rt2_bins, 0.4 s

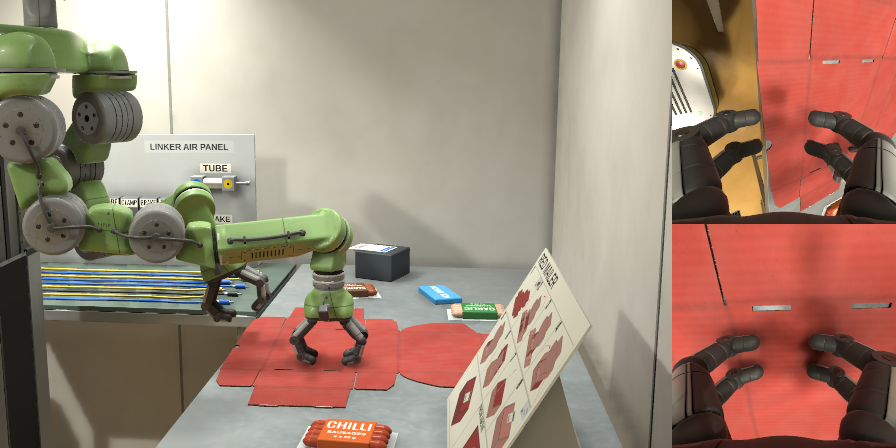R 580 -73 -1, 1 0 -100, -100 2 -1, 47, tips 18 -31 130, 18 32 129, -18 32 129, -18 -31 130. L 395 68 52, 41 -3 -91, 91 -5 41, 47, tips 18 31 130, 18 -31 131, -18 -31 131, -18 31 131. Base. Camera 702 -1568 531, -7 98 -17, 100 7 -1

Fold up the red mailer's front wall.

0 128 129 126 128 128 128 158 128 128 128 128 128 128 128 127 129 128 128 129 129 128 110 129 124 128 161 128 128 128 128 128 128 128 128 128 128 128 128 128 128 128
